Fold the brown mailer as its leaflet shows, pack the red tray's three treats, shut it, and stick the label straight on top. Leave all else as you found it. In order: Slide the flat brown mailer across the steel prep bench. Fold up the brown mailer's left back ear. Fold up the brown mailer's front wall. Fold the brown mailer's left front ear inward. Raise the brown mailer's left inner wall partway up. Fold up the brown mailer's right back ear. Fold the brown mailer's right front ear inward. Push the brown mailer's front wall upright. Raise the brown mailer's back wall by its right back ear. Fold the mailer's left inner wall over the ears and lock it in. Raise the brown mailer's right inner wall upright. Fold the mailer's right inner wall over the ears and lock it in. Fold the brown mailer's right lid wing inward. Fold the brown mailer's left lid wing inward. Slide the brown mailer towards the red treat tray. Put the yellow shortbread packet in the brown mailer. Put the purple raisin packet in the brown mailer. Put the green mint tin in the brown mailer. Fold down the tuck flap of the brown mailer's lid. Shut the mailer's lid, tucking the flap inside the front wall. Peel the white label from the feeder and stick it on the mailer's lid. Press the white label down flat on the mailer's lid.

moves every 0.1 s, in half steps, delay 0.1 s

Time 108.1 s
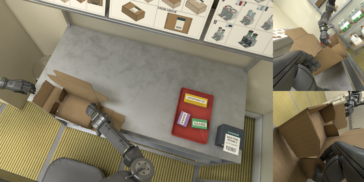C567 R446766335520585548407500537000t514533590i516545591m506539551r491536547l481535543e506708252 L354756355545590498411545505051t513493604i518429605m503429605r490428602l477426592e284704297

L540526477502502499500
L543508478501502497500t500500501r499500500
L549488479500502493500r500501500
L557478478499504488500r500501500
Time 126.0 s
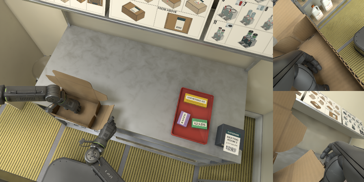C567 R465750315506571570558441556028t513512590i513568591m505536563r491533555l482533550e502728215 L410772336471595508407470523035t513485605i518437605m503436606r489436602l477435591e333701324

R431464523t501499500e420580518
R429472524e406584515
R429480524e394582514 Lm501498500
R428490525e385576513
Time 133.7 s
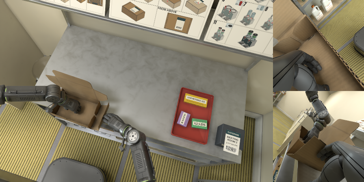C567 R466756313464589527429455554059t513504605i517575605m503575605r490575602l477574592e512711220 L410772335471595507407470523035t513485605i517437606m503436605r489436602l477435591e333701324

R440492522506496508500t500517499i500492500m500497499r500498500
R444496521505496507500t501520498i500491499m500495499r500499500
R452498518506496508500t500497500i500501500m500498500 Li501477499
R460500515507496510500t499491500i501505500r500499500l500499500
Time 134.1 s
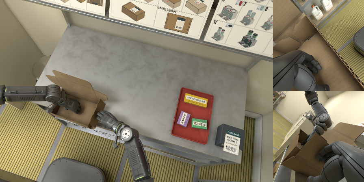C567 R457755317460587529430450551038t513518604i517566605m503571605r490572602l477573592e510716224 L410772336471595507407470523035t513485605i518437605m503437605r489436602l477435591e333701324

R461504514508494512500i501507501
R462506516509494513500t500497500i501503500m500499500r500498500l500498500
R462508516508494512500
R461508514508494512500t500502500i500501500m501500500r500498500l500498500
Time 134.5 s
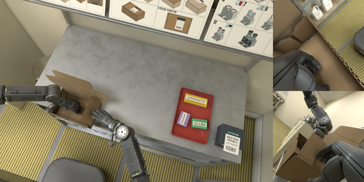C567 R450755319454583531431444547048t512509604i518570606m503570605r490571602l477572592e506721226 L410772336471595507407470523035t513485605i518437605m503437605r489436602l477435591e333701324

R464510515506492508500t500507500i499498500m500499500l500499500
R466510514505492507500t501513499i499494500m500497500r500498500l500498500 Li500478500
R469510514502490503500t501520497i500490499m500494499l500499500e482516527
R472510512499490498500t500497500i500499500m500497500r500498500l500498500e489506530
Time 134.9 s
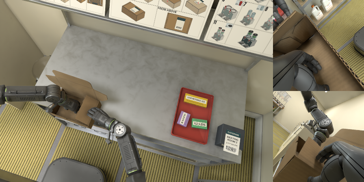C567 R444756322448579532433439542039t513516604i517566605m503569605r490569602l477570592e502727230 L410772336471595508407470523035t513485605i518437605m503437605r489436602l477435591e333701324

R476510511494490487500i501503500r500498500l500499500e502488535 Li501479500
R482510510486492476500t499489502r500498500l500499500
R487508509483494468500t500494501
R490508507481496465500t500497500 Li501478499
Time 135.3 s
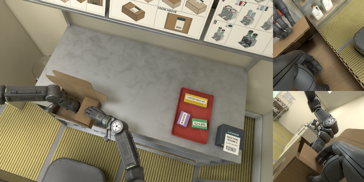C567 R440758323450582527428443539039t512514604i518566605m503565605r490566602l477568592e502726235 L410772335471595507407470523035t513485605i518438605m503437605r489436602l477435591e333701324

R493508505482496464500i500499501
R493508505484496465500t500501499r500498500l500497500
R496508505484496470500t501509499i499496500m500498500r500495500l500495500
R496510505486498473500 Li500478499
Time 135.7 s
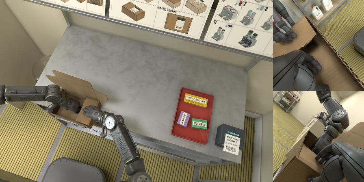C567 R440759324467593517417463542042t512511604i518566606m503566605r490565602l477567592e504720242 L410772336471595507407470523035t513485605i518437605m503436605r489436602l477435591e333701324

R497510507488498475500t500501500i500500499m500499500r499500500l500501500
R497510507488498475500i500501500r500503500
R495514506488500475500t500500501m500499501
R496516505486504473500t500502500i500499500m500500501r500498500l500498500 Li501478499
